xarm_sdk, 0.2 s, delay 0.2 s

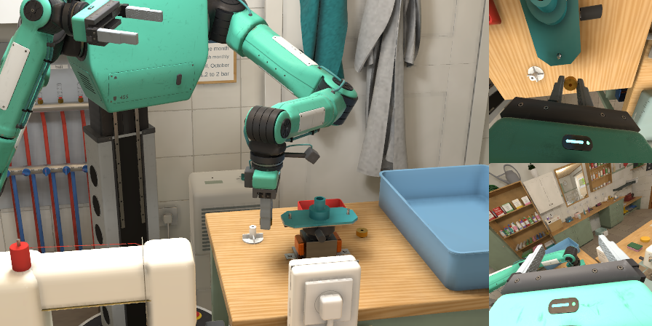R 500 -168 504, 73 68 -7, 67 -72 -17, 110. L 618 32 101, 0 -1 -100, 78 -63 1, 26. Base. Camera 1683 -672 733, -79 48 -37, 52 85 0
right.set_servo_cartesian([500.1, -167.7, 504.0, -112.4, -79.2, -24.6])
right.set_gripper_position(850)
left.set_servo_cartesian([618.5, 32.0, 100.8, 179.7, 0.2, 50.9])
left.set_gripper_position(197)
base.move(0.0, 0.0, 0.0)

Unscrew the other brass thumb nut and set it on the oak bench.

right.set_servo_cartesian([500.0, -167.8, 504.0, -112.7, -79.2, -24.3])
left.set_servo_cartesian([613.7, -6.5, 48.9, 179.6, -0.1, 13.9])
left.set_gripper_position(2)
base.move(0.1, 0.0, 0.0)
